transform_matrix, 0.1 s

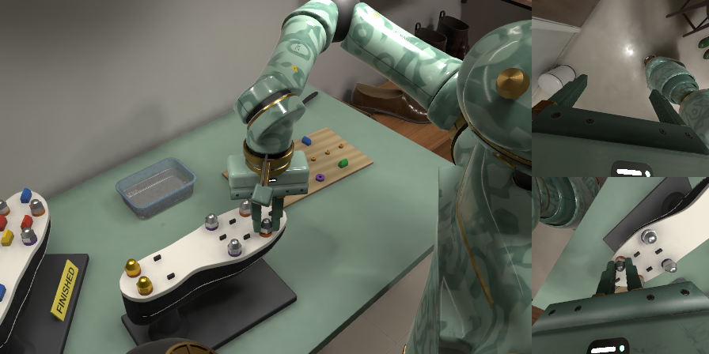R 397 -104 189, 0 1 -100, 93 37 0, 18. L 202 580 300, 0 0 -100, 0 -100 0, 110. Base. Camera 273 466 787, 16 -74 -66, -97 -23 2
right matrix: -0.366 0.931 -0.001 0.397 0.931 0.366 0.007 -0.104 0.007 0.001 -1.000 0.189; gripper: 0.018
left matrix: 1.000 0.000 -0.001 0.202 0.000 -1.000 -0.001 0.580 -0.001 0.001 -1.000 0.300; gripper: 0.110
base: 0.000 0.000 0.000

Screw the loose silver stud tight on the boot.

right matrix: 0.121 0.993 -0.007 0.396 0.993 -0.121 0.004 -0.104 0.004 -0.008 -1.000 0.190; gripper: 0.000
left matrix: 1.000 0.000 0.000 0.202 0.000 -1.000 0.000 0.580 0.000 0.000 -1.000 0.301
